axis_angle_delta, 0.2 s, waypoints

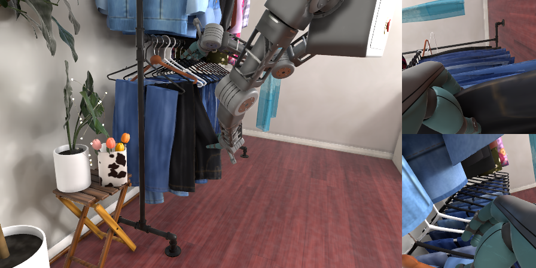R 641 -28 976, 84 16 -52, 22 -97 5, 33, tips 15 23 124, 24 71 125, 6 71 125, -10 40 66. L 522 -97 570, 89 3 -45, -10 98 -14, 1, tips 15 -34 126, 22 -50 126, 5 -49 125, -12 -47 121. Base. Camera -208 933 1027, 58 -75 -30, -78 -62 5

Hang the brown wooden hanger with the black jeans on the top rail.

right position: 4.5 1.8 -1.1; rotation: 0.04 0.42 -0.91 2.4; gripper: 3.4; thumb: 0.0 0.0 0.0; index: 0.0 -0.1 0.0; middle: 0.0 0.0 0.0; ring: 0.0 0.0 0.0
left position: -0.2 0.0 -0.5; rotation: 0.56 0.81 -0.19 0.1; gripper: 0.0; thumb: 0.5 -4.0 -1.8; index: -0.3 2.0 -1.0; middle: 0.0 0.8 -0.5; ring: 0.0 0.3 -0.1
base: 0.0 0.0 0.1
